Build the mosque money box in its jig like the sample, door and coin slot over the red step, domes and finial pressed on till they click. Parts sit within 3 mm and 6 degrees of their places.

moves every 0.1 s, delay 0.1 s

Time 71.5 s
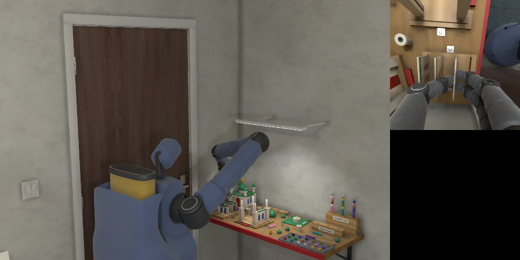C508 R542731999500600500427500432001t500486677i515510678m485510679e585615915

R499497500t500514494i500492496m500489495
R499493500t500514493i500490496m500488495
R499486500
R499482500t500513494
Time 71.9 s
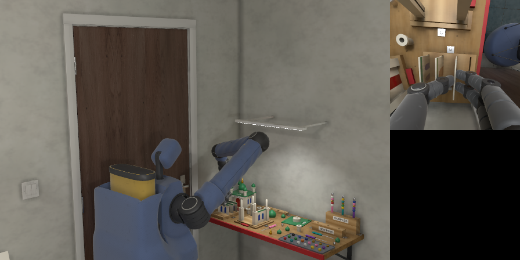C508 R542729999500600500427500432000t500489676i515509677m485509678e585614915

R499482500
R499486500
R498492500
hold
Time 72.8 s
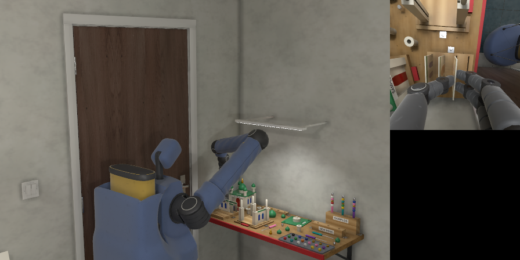C508 R542723999500600500427500432000t500489676i515509678m485509678e583611913

R516491489e508494486
R526489484
R535486478
R539486475
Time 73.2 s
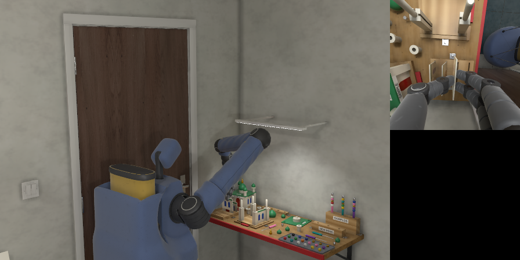C508 R549720999500600500427500432000t500489676i515509678m485509678e587608906

R538486477499500501500
R535487480e512495475
R534488482e509494477
R533488483499500500500e508496479
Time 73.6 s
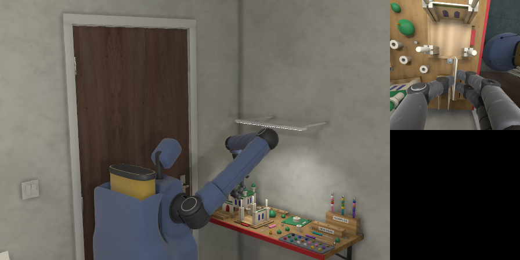C508 R566714998498600500427498432000t500489676i515509678m485509678e594606893

R535489484498500501500e504494483
R536489486498499502500e496486486
R536489489498499502500e495487490
R534491491498499502500e499495495
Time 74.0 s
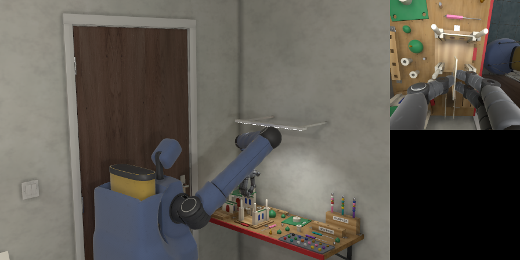C508 R583710990496600497428495431000t500489676i515509678m485509678e595600883

R528494493498500501500
R520496495
R509497497
R502497498
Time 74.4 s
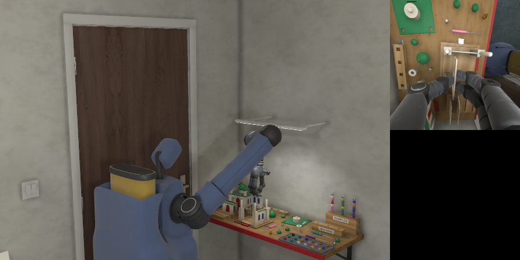C508 R593708988494600495428492431000t500489676i515509678m485509678e596600882

hold
hold
R499499501
R500499502
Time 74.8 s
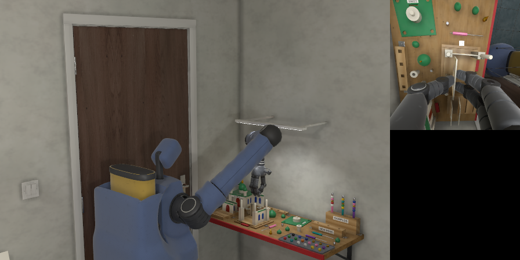C508 R594707987494600495428493431000t500489676i515509678m485509678e596600881

R501499504501499499500
R503499504
R503499504
R503499505
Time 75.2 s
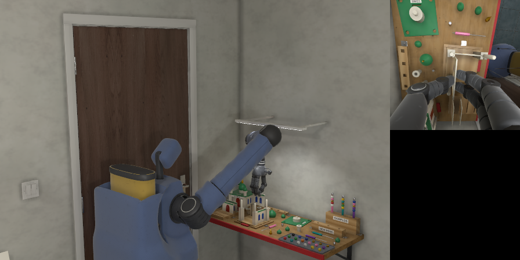C508 R596707989495600496429494430000t500489676i515509678m485509678e595600882

R502499504
R501499503
R500500501
hold
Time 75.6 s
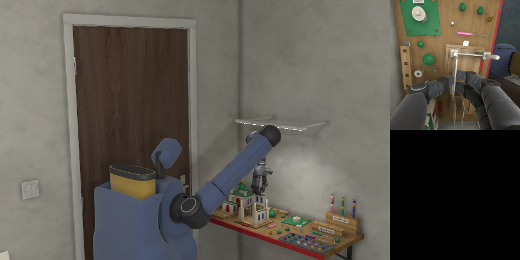C508 R597708990495600496429494430000t500489676i515509678m485509678e595600884

R499502500
R498503500
R498504500
R499503500
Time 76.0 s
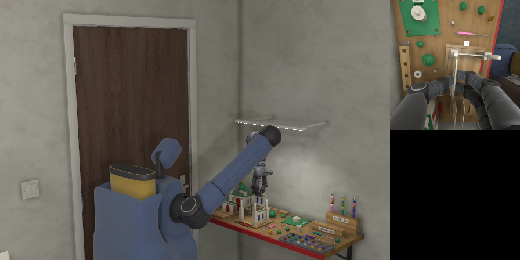C508 R597709990495600496429494430000t500489676i515509678m485509678e595601884

R499502500
hold
hold
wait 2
R499507500
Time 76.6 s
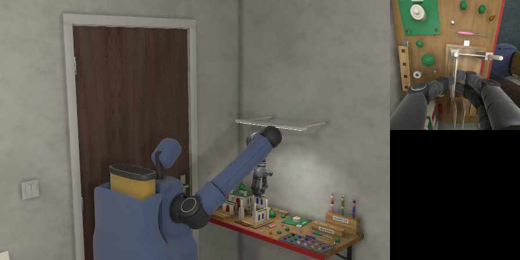C508 R597710990495600496429494430000t500489676i515509678m485509678e596602884

R499516500
R499524500
R499526500
R498526500e507514507
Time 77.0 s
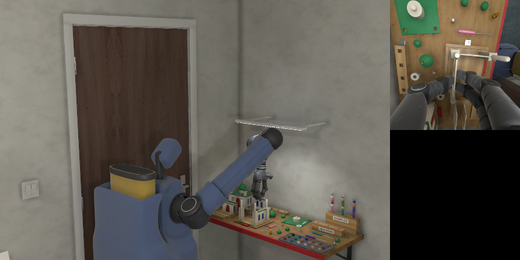C508 R597716991495600496429494430000t500489676i515509678m485509678e598605885

R498523500
R498518500
R499512500
hold
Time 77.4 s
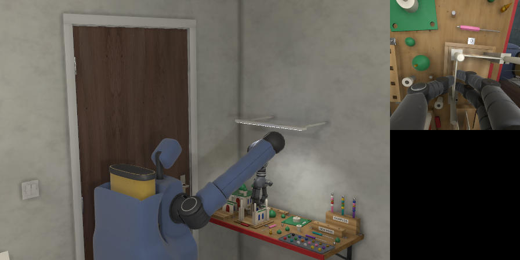C508 R597727991495600496429494430000t500489676i515509678m485509678e601610887

R499500500
hold
hold
R499498500t500506498i500495498m500494498
R499497500t500499500i500499500m500499500
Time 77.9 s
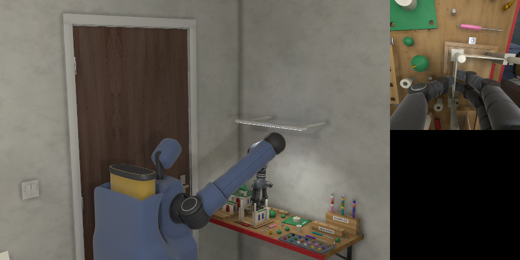C508 R597728991495600496429494430000t500489676i515509678m485509678e602611887

R499496500t500499500i500502500m500501500
R498495500t500498500i500503500m500503500
R497490500t500497500i500504500m500504500
R496484501t500496500i500504500m500504500
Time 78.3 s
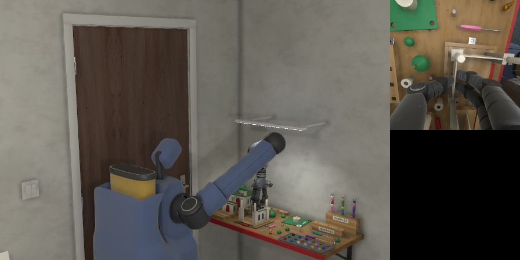C508 R597728991495600496429494430002t500487676i515511678m485510679e601610887

R493475503500500499500t500498500m500505500
R490468504t500498500i500502500
R486463506500500499500i500502500
R481462509e482482505
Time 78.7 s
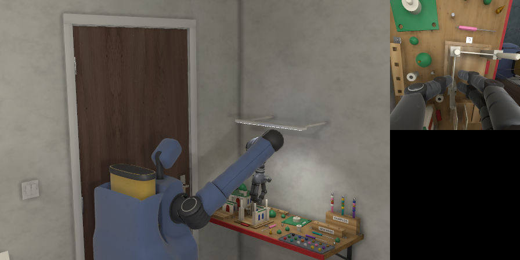C508 R595718992496600496428494430009t500483676i515515678m485515678e598606886

R474472513500500499500e482486511
R468484518501501499500e484493517
R465500521501501499500
R465511521501500498500
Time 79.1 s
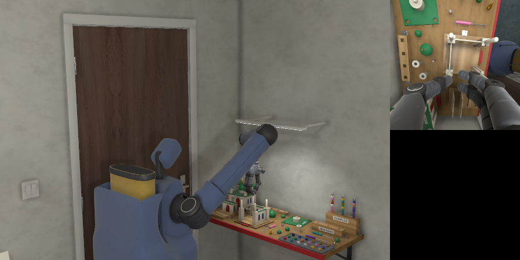C508 R585707997497600497428496431011t500483676i515516678m485516679e591599890

R466518520501500498500
R465519520502501499500
R463520521
R460521523501500500500e489513530
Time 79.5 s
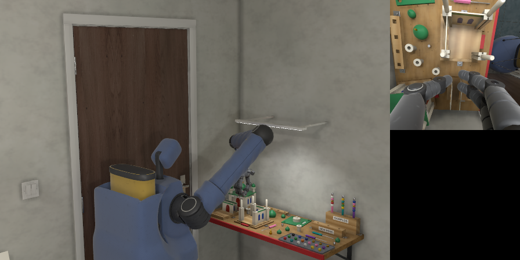C508 R571714999499600499427499431012t500483676i515517678m485516679e587603899

R459521524
R461519522501500499500
R470516517
R480515511
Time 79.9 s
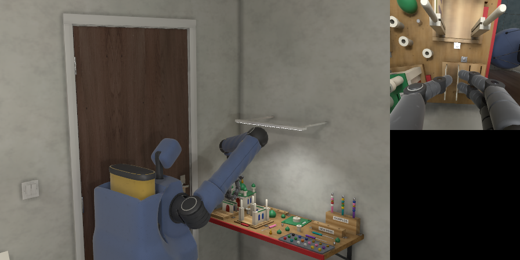C508 R555723999500600499427500431012t500483676i515517678m485516679e582608912

R489514506
R495514502
R498509500
hold
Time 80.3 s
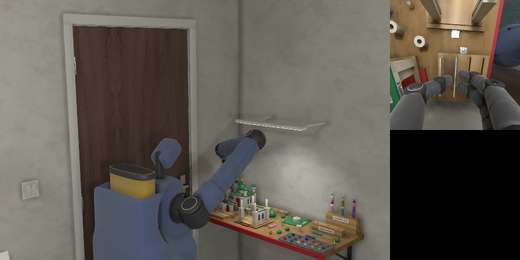C508 R549730999500600500427500431012t500483676i515517678m485517679e581613917

hold
hold
R499499500
R499500500t500504500i500495500m500494499
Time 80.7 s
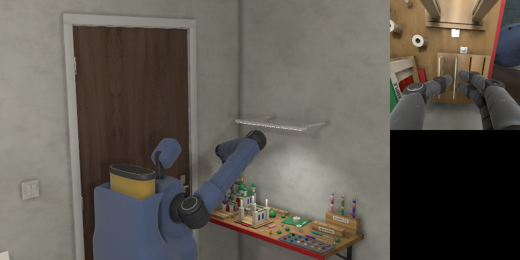C508 R549730999500600500427500431012t500483676i515517678m485517679e581613917

R499501499
Rt500504500i500495500m500494500
Rt500504500i500495500m500495500
Rt500504500i500495500m500495500
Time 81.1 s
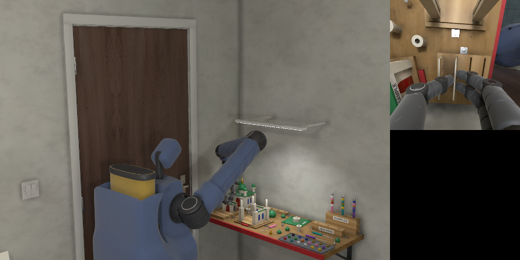C508 R550731999500600500427500431002t500486676i515512678m485511678e581613917

Rt500501500i500499500m500499500
Rt500505497i500497498m500496498
Rt500511495i500493496m500492496
R499498500t500514493i500490495m500489495
R499495500
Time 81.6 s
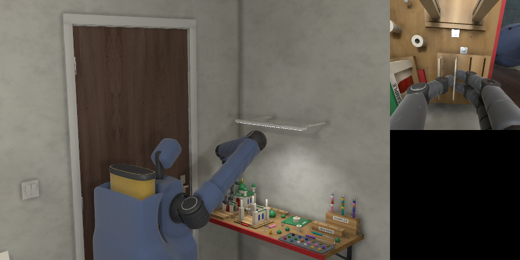C508 R550731999500600500427500431000t500488676i515510678m485509678e581613917

R499490500t500513494i500490496m500489495
R499484500
R499481500
R498484500e494492498
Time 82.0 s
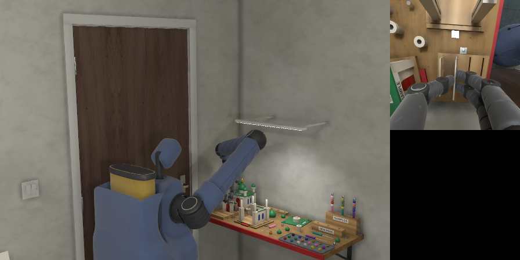C508 R550727999500600500427500431000t500489676i515509677m485509678e581611916

R498490500
R499495501
hold
R499499500
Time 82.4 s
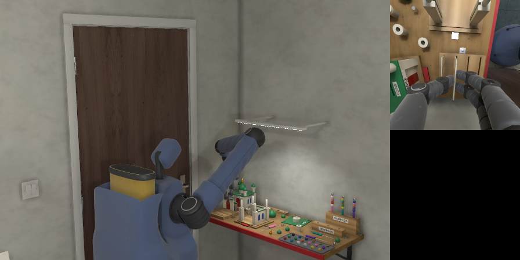C508 R550723999500600500427500431000t500489676i515509677m485509678e579608915

hold
R500496497
R503493494
R509488486
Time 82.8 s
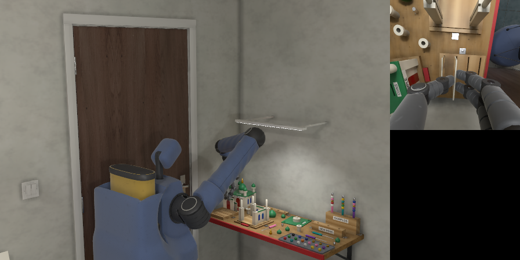C508 R550722999500600500427500431000t500489676i515509677m485509678e579608915

R516485475
R521483467
R525482464e518489465
R525483465499500501500e517490466
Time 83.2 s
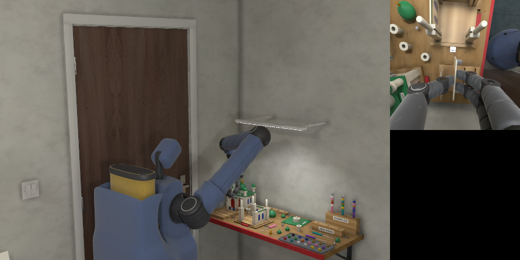C508 R558716999500600501427500431000t500489676i515509677m485509678e585604904

R523486466498500502500e516493467
R523489465
R525490463498500501500
R526489461
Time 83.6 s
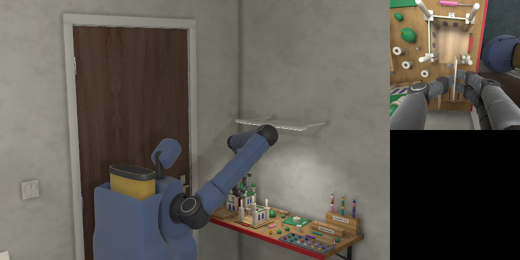C508 R569711992498600499427498431000t500489676i515509677m485509678e592601889

R525490462499499501500
R521492467e511497468
R515494475
R508496485
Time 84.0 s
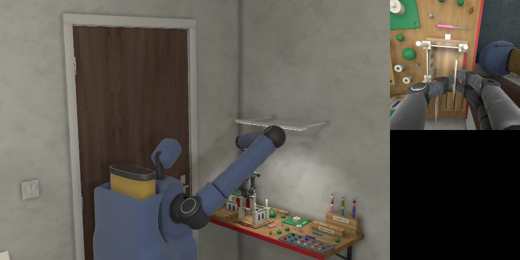C508 R579708977497600499428497431000t500489676i515509677m485509678e599599872

R503498494499500500500
R500498499
R498498500499500500500
R498498500
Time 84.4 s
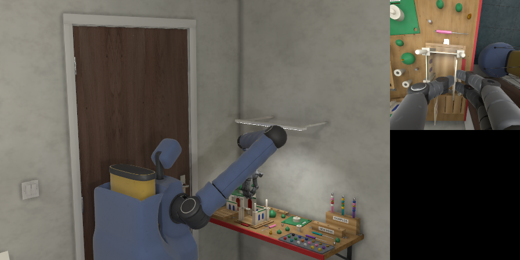C508 R581707974496600498428496431000t500489676i515509677m485509678e600599868

hold
hold
R497499499
R496499497
R494499496
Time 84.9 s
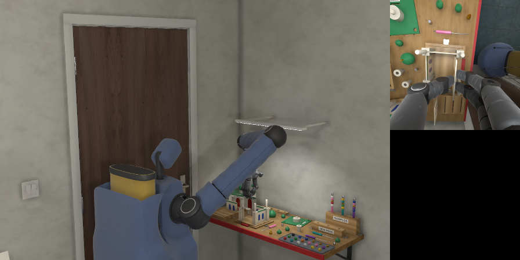C508 R580707974496600498428496431000t500489676i515509677m485509678e600598869

R494499495
R493499495
R494499495
R495499497
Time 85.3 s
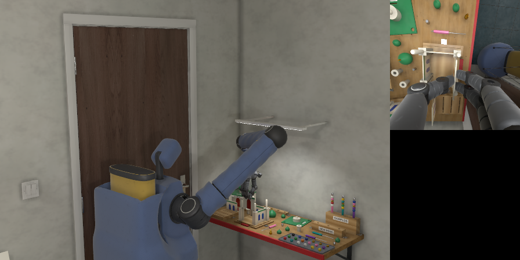C508 R579707972497600498428496431000t500489676i515509677m485509678e600599867

R496499498
R497500499
R499501500
R499502500
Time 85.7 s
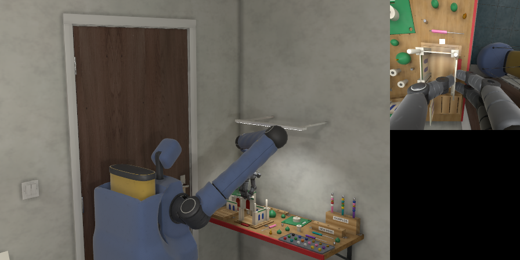C508 R577708971497600498428496431000t500489676i515509677m485509678e600599867

R499503500
R498504500
R498503500
hold
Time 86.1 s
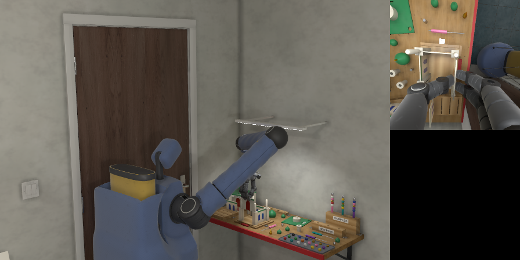C508 R578709971496600498428496431000t500489676i515509677m485509678e601600867

hold
hold
R499508500
R499517500e505508505
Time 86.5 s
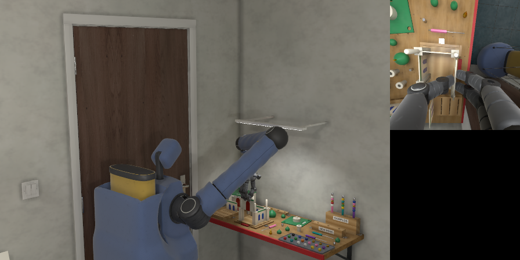C508 R577710971496600498428496431000t500489676i515509677m485509678e601600867

R499525500
R498527500
R498527500
R499524500
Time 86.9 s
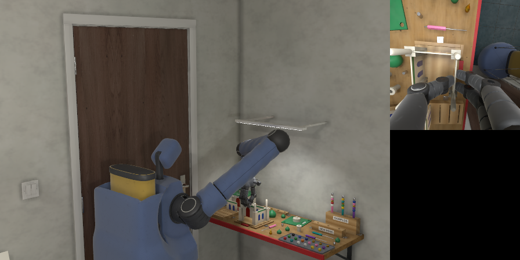C508 R577721972496600497428496431000t500489676i515509677m485509678e604604870

R499518500
R498512500
hold
R499500500
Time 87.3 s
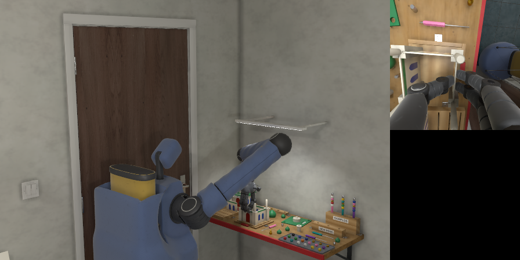C508 R578729972496600497428496431000t500489676i515509677m485509678e607609872

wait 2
R499499500t500509496i500493497m500491496
R499498500t500503499i500497499m500497499
R498497500t500499500i500501500m500501500
R498495500t500498500i500502500m500502500
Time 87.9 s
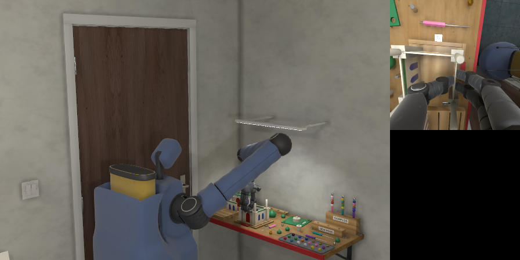C508 R578729972496600498428496431000t500488676i515510678m485509678e607609872

R499490501500500499500t500497500i500503500m500503500e496494500
R499484503t500496500i500504500m500504500e494491500
R500475508t500497500e491489502
R501468513i500503500m500504500e489487504
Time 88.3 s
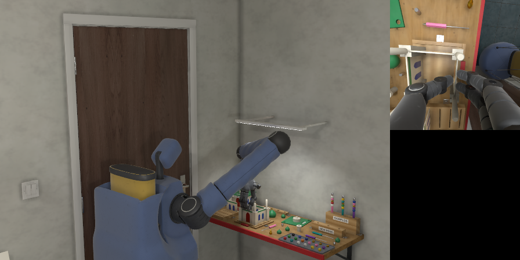C508 R578724973497600498428496431006t500484676i515514678m485513678e605607871

R502461517t500499500e485484507
R500460520e482483510
R496472527t500499500i500501500
R492487533501501499500
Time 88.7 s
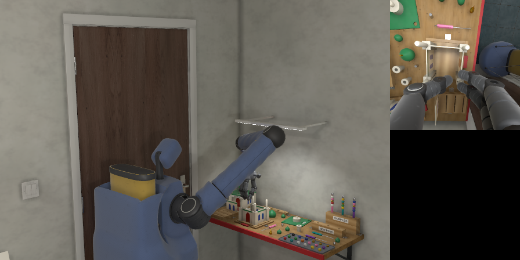C508 R578709980497600498428496431010t500483676i515516678m485516678e599600874

R486504536501501498500
R481513535502500497500
R478517535e489510536
R478516535e487511537
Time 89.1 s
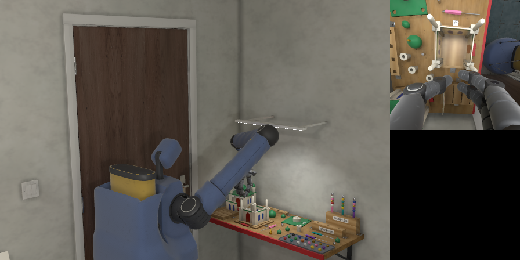C508 R572712997499600499427499431011t500482676i515516678m485516678e591601891

R476518540e485515542
R474521543e483519545
R475521543e481519544
R477519540
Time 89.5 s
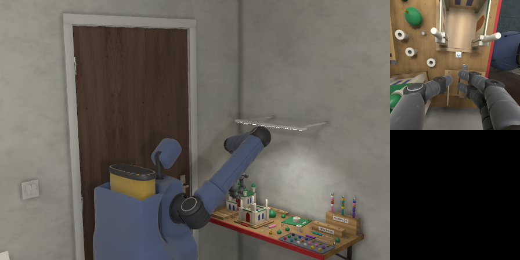C508 R563720999499600499427499431011t500482676i515516678m485516678e585605905

R481515531
R486514521
R493514510
R497515503
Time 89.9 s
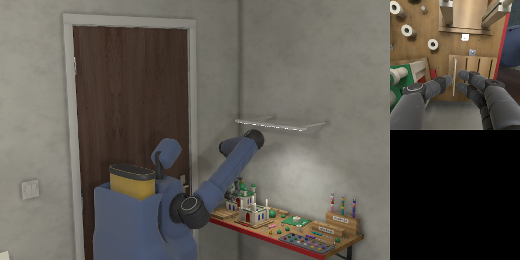C508 R556727999500600499427499431011t500482676i515516678m485516678e579612919

R499509500
hold
hold
hold
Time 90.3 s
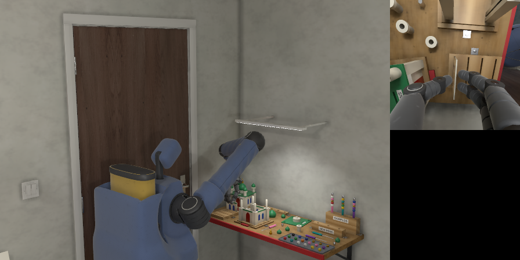C508 R556730999500600500427499431011t500482676i515516678m485516678e579614920

R499500500500501499500t500504500i500496500m500495500
R498501500
Ri500496500m500495500
Rt500504500i500495500m500495500
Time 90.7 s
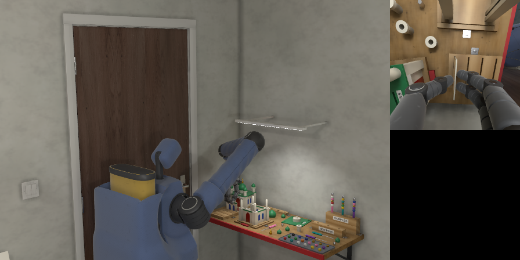C508 R556731999500600500427500432005t500486676i515513678m485512678e579615921

Rt500504500m500495500
Ri500495500
R499499500t500502499i500498499m500497499
R499499500t500507496i500495497m500494496
R499497500t500513494i500491496m500490495
